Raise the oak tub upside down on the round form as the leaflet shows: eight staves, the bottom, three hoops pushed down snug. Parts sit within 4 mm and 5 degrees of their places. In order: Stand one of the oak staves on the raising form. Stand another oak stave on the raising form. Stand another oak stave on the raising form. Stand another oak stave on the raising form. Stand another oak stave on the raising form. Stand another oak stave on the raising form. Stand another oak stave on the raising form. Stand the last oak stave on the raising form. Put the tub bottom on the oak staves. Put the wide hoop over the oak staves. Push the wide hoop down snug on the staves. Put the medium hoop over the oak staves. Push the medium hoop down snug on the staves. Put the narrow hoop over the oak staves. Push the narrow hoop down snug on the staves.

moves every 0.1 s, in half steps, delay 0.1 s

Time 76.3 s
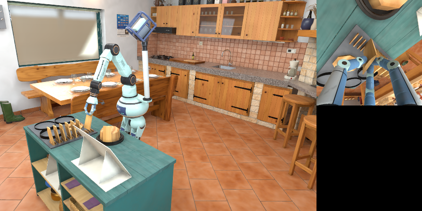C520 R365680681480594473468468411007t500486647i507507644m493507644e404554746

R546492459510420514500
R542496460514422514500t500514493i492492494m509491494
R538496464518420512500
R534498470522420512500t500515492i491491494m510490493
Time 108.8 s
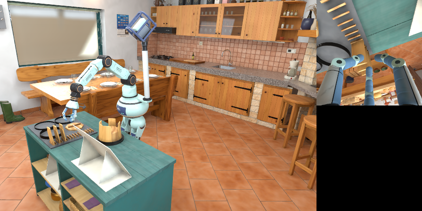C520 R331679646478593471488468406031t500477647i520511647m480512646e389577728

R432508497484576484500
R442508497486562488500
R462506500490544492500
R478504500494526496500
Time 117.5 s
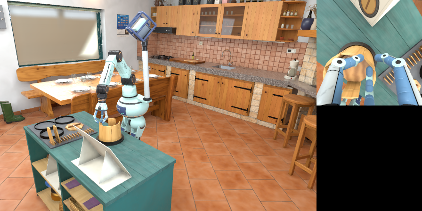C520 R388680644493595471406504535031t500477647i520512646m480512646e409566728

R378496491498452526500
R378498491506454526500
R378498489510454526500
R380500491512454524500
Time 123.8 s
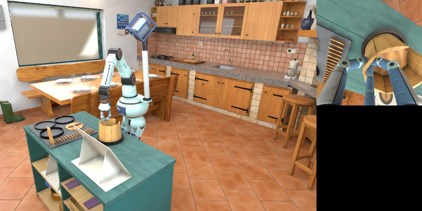C520 R395690675495600501567504426005t500486647i506506644m494506644e412563730

hold
R500502500
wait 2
Rt500513493i494493495m507492495
Rt500504498i498497499m502497499
Rt500499500i501500500m499500500
Rt500497500i503501500m497502500
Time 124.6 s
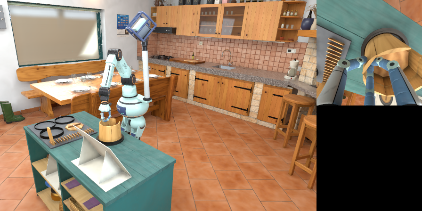C520 R395691675495600500567503426006t500485647i507506644m494506644e412563730

Rt500496500i504502500m496502500
hold
Ri502501500m498501500
Ri502501501m498501501
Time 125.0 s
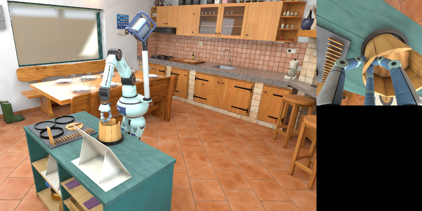C520 R395692675495600500567503426014t500481647i510508644m490508644e412563730

R500498500t500496500i507503502m492503502
R500490500i508503502m491503502
R500478500i508502502
R496464498500502502500i505501501m495501501
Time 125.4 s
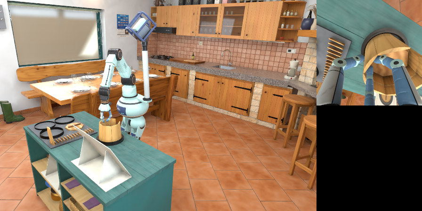C520 R395689675495600500567503426027t500477647i517511646m482511646e412562731

R486454494496506502500t500499500
R462458482488516504500
R436472471480528504500
R414486463472538504500
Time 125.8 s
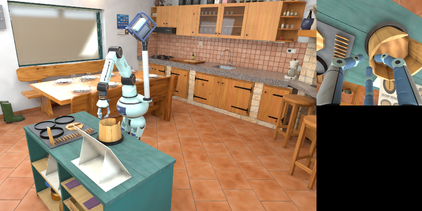C520 R389681672493600494560500420030t500476647i520511646m480511646e412559735

R401494455466544504500
R395498453466548502500
R395500453468548500500
R393498451474546498500
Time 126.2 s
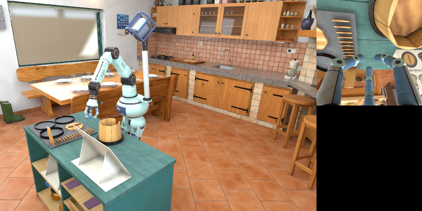C520 R364680660486595472525477406030t500476647i520511646m480511647e402562735

R393498449478546498500
R393500449482548496500
R393500449486548496500
R393500449486546496500
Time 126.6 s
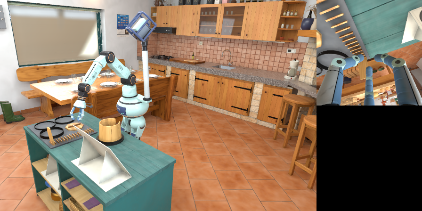C520 R340679649478592467490464407030t500476647i520511646m480511647e392572730

R395500449484546496500
R393502449484546496500
R395506449484544494500
R399510451482544494500
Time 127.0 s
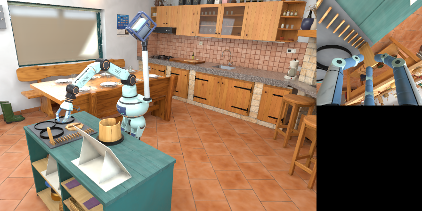C520 R316679638471589466458456421030t500476647i520511646m480511647e382590724

R407512455482540496500
R428510465486530498500
R454508477490520500500
R478504488
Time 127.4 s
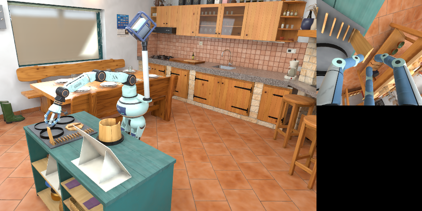C520 R301681630465587464440450437030t500476647i520511646m480511647e376611720

hold
hold
R500500498500500500500
hold
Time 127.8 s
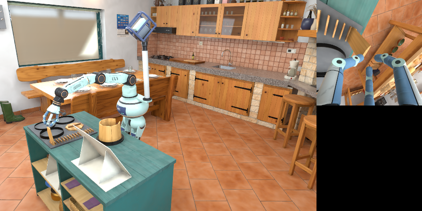C520 R300681630465586464440450438030t500476647i520511646m480511647e375613719

hold
R500510500
R500522500t500507500i495497500m505497500
R500538500t500513500i490494500m510494500
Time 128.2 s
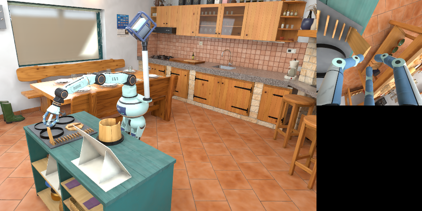C520 R300683630465587464440450438029t500478647i519511646m480511647e375614719

R500546500i490494500m511494500
R500540500t500503499i497498499m504498499
R502532502t500505497i493495496m507495496
R502530502
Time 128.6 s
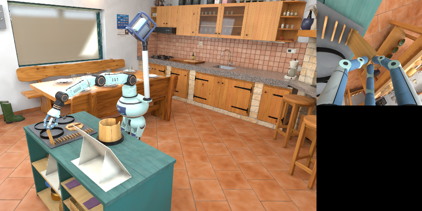C520 R300690630464586464440449438015t500487646i512512647m489511647e375618719

hold
hold
hold
hold
R506508504
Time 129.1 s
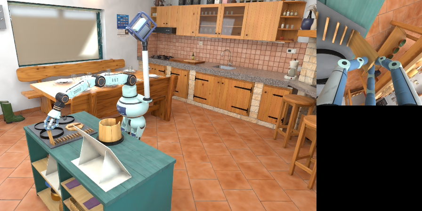C520 R300691630465586464440450438014t500488645i511512646m489512647e375618719

R516506514
R528500528
R538494538
R543484545
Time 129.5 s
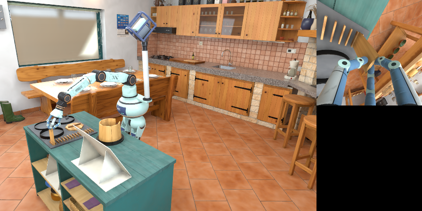C520 R305690636465586464440450438011t500487646i510509646m490509646e377603721

R546472543
R552456539500500498500t500506497i496495497m504495497
R560448535502500494500t500507497i496495497m505495497
R578440533502500490500t500508496i495494497
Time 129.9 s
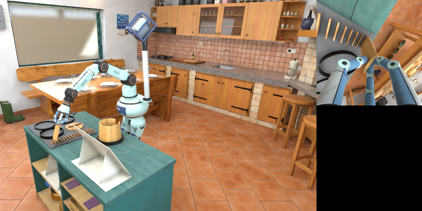C520 R317682644466587464439450438008t500486647i508508645m492507645e383584727

R594436531502500488500t500510495i494494496m506494496
R606436531502500488500
R610440531504500486500t500512494i493493495m507493495
R612442531504500484500
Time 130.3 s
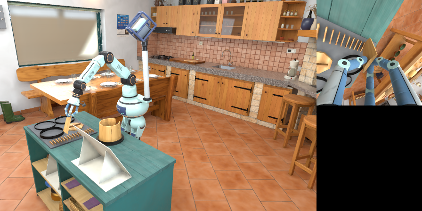C520 R339668651473590465435456438006t500486647i507507644m493507644e395565735

R612446533504500484500t500514493i492492494m508492494
R616448533502500484500i491491494m509491494
R616452531504500486500t500515492m510491493
R618458531508500486500t500516492i490490493m510490493
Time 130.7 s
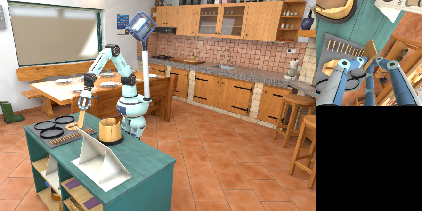C520 R364658658482592466431464437005t500486646i506507644m494506644e407553745

R622468533512500484500
R622482533518502486500
R622490533522502486500
R622496531524502486500
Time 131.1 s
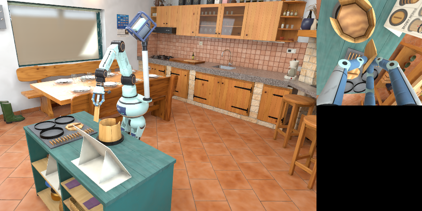C520 R391653666491597477428478435005t500486647i506507644m494506644e417547752

R624500531526502488500t500517491i491489493
R622498529526502488500
R610498527524502488500
R586498521518502490500
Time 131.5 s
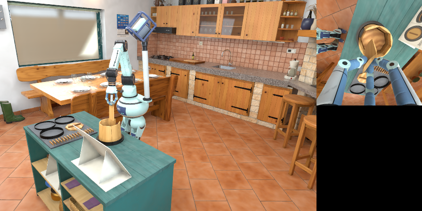C520 R417653673498600495425495434005t500486647i506506644m494506644e424546751

R556500515512500492500
R526500506
R508500500m509489493
hold
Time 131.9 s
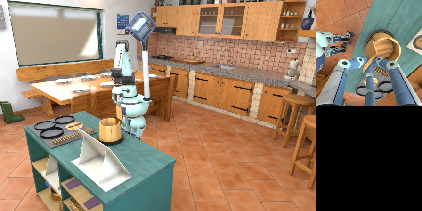C520 R425653675501600500425501434005t500486647i506506644m494506644e426546750

hold
R500518500
R498542500i492489493
R496566498
R496580498500498500500
